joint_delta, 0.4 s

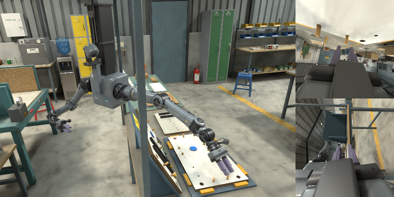R joints 7 44 -18 112 -56 34 110, 380 -85 44, 0 100 0, 20 0 -98, 24. L joints -28 100 -54 32 7 18 -14, 190 1072 78, 28 72 -64, -93 37 0, 26. Torso joints 287. Base. Camera 1062 1237 821, -73 -57 -37, -60 80 -4

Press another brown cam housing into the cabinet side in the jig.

R500500500500500500500500 L582567353593525477580512 B500500500
